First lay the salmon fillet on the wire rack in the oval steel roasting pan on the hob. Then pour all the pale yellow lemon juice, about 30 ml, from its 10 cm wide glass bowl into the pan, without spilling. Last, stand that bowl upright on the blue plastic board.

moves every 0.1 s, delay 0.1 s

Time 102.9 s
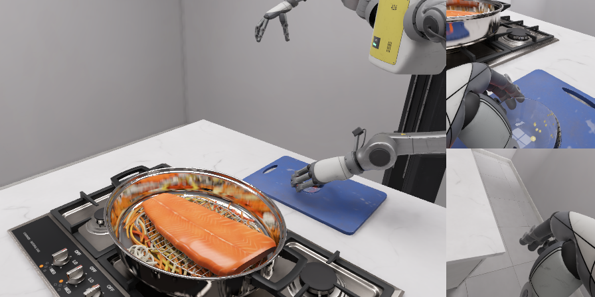C526 R555552618500600500400500498103t509490633i525612635m507613635r489613631e604490703 L569635473482576562596500528095t509512631i526400635m507401636r489407631e686573431

Lt498513495i499482494m499483495r500483498
L501499500t499508497m499487495r500483496
Lt500503498r500487495
Lt500498500i500498499
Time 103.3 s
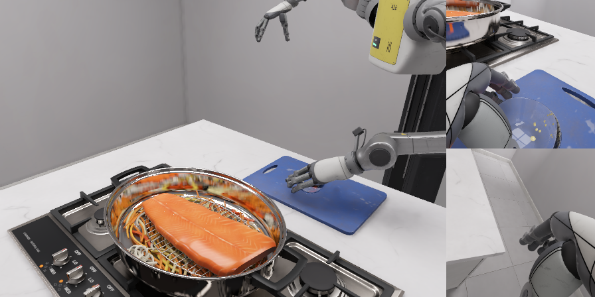C526 R556552618500600500400500498103t509490633i525612635m507613635r489613631e604490703 L569635473482576562596500528104t507528625i525380631m507381632r489386630e686573431

Lt500497501
Lt500498500
Lt500498500
Lt500497501
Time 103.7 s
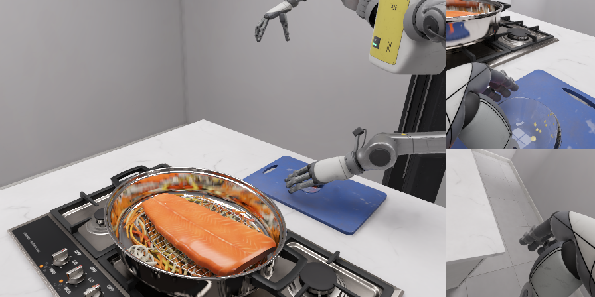C526 R556552618500600500400500498103t509490633i525612635m507613635r489613631e604490703 L569635473482576562596500528104t507525626i525378630m506378631r489378626e686573431

Lt500498501
Lt500498501
Lt500497501
hold
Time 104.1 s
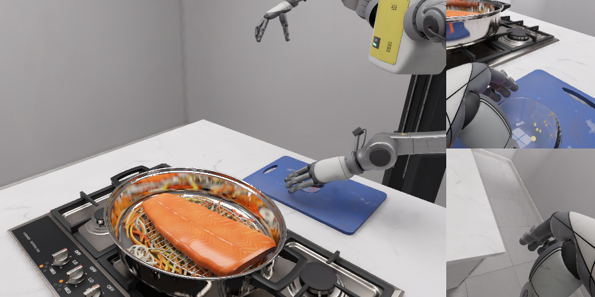C526 R556552618500600500400500498103t509490633i525612635m507613635r489613631e604490703 L569635473482576562596500528104t507522627i525378630m506378631r489378626e686573431

L501498500
L503490495
L505481489
L506469484
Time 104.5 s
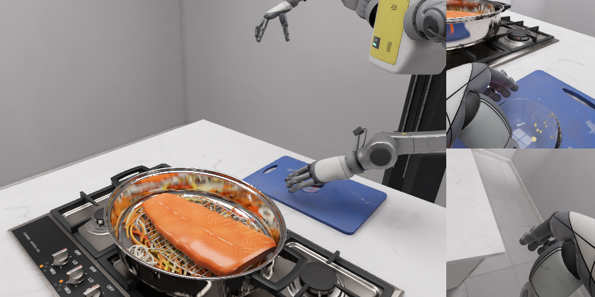C526 R555552618500600500400500498103t509490633i525612635m507613635r489613631e604490703 L570634472482576562596500528104t508519628i525378630m506378631r489378626e687571430

L506459483
L505453485
L504453489
L503459493
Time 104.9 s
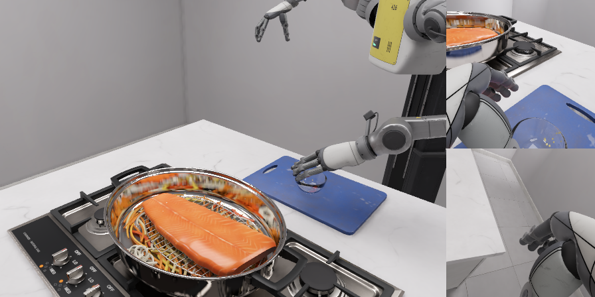C526 R556552618500600500400500498103t509490633i525612635m507613635r489613631e604490703 L572620465482576562596500528104t508519628i525378630m506378631r489378626e689554423

L502468496
L502481499
hold
hold
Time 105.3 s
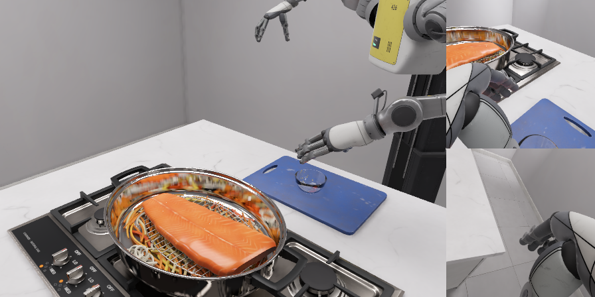C526 R556552618500600500400500498103t509490633i525612635m507613635r489613631e604490703 L573604462482577562596500528104t508519628i525378630m506378631r489378626e689540419

hold
hold
hold
hold
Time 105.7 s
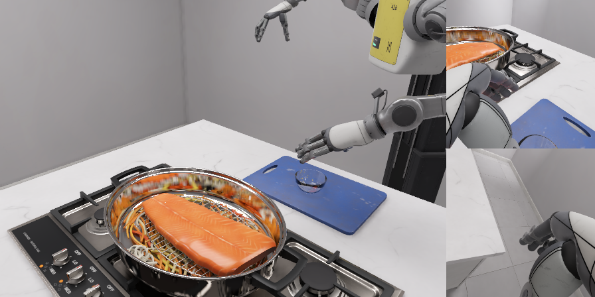C526 R556552618500600500400500498103t509490633i525612635m507613635r489613631e604490703 L573604462482576562596500528104t508519628i525378630m506378631r489378626e689540419

hold
hold
hold
hold
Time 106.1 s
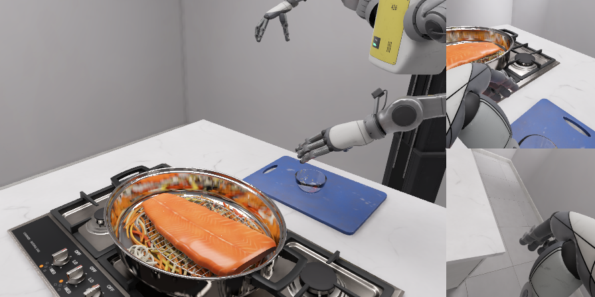C526 R556552618500600500400500498103t509490633i525612635m507613635r489613631e604490703 L573604462482576562596500528104t508519628i525378630m506378631r489378626e689540419

hold
hold
hold
hold
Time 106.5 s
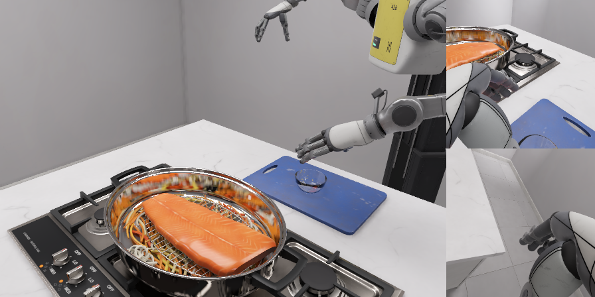C526 R556552618500600500400500498103t509490633i525612635m507613635r489613631e604490703 L573604462482576562596500528104t508519628i525378630m506378631r489378626e689540419

hold
hold
hold
hold
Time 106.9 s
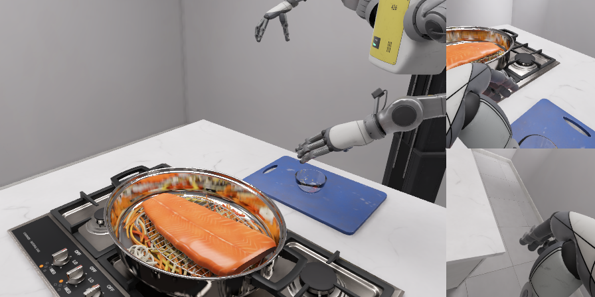C526 R556552618500600500400500498103t509490633i525612635m507613635r489613631e604490703 L573604462482576562596500528104t508519628i525378630m506378631r489378626e689540419

done
